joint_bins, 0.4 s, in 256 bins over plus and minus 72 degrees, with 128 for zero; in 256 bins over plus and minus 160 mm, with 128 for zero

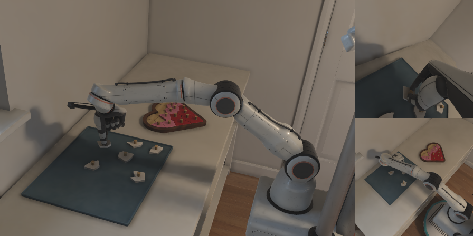R joints -13 48 53 -66 95 66, 799 37 860, 0 0 -100, 27 -96 0, 1, tips 21 48 176, 23 78 178, 9 62 94, -14 58 84, -30 58 75. Torso joints 364. Base. Camera 159 1271 1775, 24 -83 -50, -95 -31 7

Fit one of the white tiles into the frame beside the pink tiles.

129 127 129 128 129 129 0 128 128 128 128 128 128 128 128 127 127 129 127 128 128 127 128 128 128 128
